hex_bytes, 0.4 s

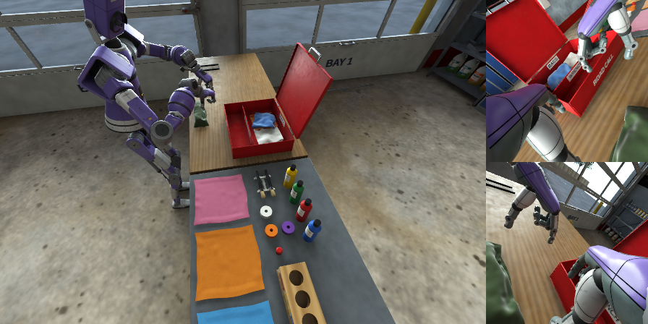R -219 710 1050, 1 100 9, 65 -7 75, 46, tips 15 5 122, 15 89 123, 7 43 74, -10 40 67. L -250 717 1211, 0 100 -3, -94 1 35, 61, tips 15 5 124, 15 -99 125, 7 -44 74, -10 -40 66. Base. Camera 1734, -1 76 64, 100 2 0

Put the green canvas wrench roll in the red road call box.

AE37DBA4986D84F94B6FB8097C48097FF8417FE80080080080080080088F9D49E48138967AE5FD8037F480180180D800800800800800800800800800800
